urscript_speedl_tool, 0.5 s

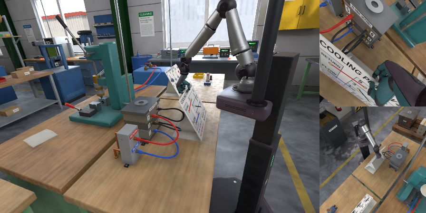R 164 423 1114, 49 86 -13, -83 51 22, 0, tips 18 36 106, 20 50 107, 6 45 63, -10 42 56, -22 42 51. Base. Camera 664, -3 42 91, 100 6 0

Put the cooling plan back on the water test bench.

speedl(in_tool([-0.001, 0.024, -0.009, 0.00, 0.00, 0.00]), a=5)
rq_move(255)
set_thumb([0.000, 0.000, 0.000])
set_index([0.000, 0.000, 0.000])
set_middle([0.000, 0.000, 0.000])
set_ring([0.000, 0.000, 0.000])
set_little([0.000, 0.000, 0.000])
set_base([0.000, 0.000, 0.000])
